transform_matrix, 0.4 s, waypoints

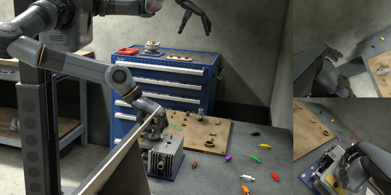R 477 -483 88, 5 3 -100, 100 -1 5, 0, tips 16 35 107, 25 57 109, 6 44 67, -13 40 60. L 606 -12 363, 0 0 -100, -100 0 0, 96, tips 17 13 122, 29 -106 123, 6 -107 125, -18 -107 121. Base. Camera 523 -1417 522, -7 95 -32, 99 9 4
right matrix: 0.013 0.999 0.048 0.477 0.999 -0.014 0.031 -0.483 0.031 0.048 -0.998 0.088; gripper: 0.000; thumb: 0.016 0.035 0.107; index: 0.025 0.057 0.109; middle: 0.006 0.044 0.067; ring: -0.013 0.040 0.060
left matrix: -0.001 -1.000 -0.001 0.606 -1.000 0.001 0.001 -0.012 -0.001 0.001 -1.000 0.363; gripper: 0.096; thumb: 0.017 0.013 0.122; index: 0.029 -0.106 0.123; middle: 0.006 -0.107 0.125; ring: -0.018 -0.107 0.121
base: 0.000 0.000 0.000

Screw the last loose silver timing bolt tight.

right matrix: 0.701 0.711 0.052 0.475 0.713 -0.701 -0.015 -0.484 0.026 0.048 -0.999 0.087; thumb: 0.018 0.041 0.105; index: 0.024 0.049 0.105; middle: 0.006 0.045 0.063; ring: -0.013 0.041 0.057
left matrix: 0.000 -1.000 -0.001 0.606 -1.000 0.000 0.000 -0.012 0.000 0.001 -1.000 0.363
